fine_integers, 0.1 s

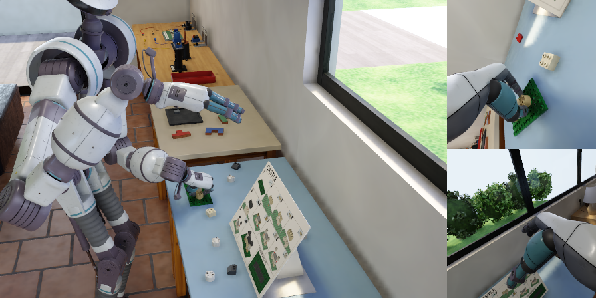R 574 -440 630, 48 63 -61, 85 -52 14, 119, tips 21 -14 152, 30 130 154, 6 130 155. L 412 65 34, -20 54 -82, -92 -38 -3, 13, tips 21 -34 153, 24 -80 154, 9 -55 78. Base. Camera 771 -1630 1135, -13 88 -46, 99 15 0
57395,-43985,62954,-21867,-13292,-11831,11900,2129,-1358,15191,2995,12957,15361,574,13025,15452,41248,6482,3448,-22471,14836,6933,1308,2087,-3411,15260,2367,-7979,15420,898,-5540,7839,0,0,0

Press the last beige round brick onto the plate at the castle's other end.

57422,-43987,62957,-21865,-13291,-11831,11900,2125,-1353,15192,2996,12954,15362,572,13023,15453,41185,6650,3299,-22469,14844,6938,0,2588,-5911,14510,2767,-5529,14570,902,-5461,7894,-1,-4,1
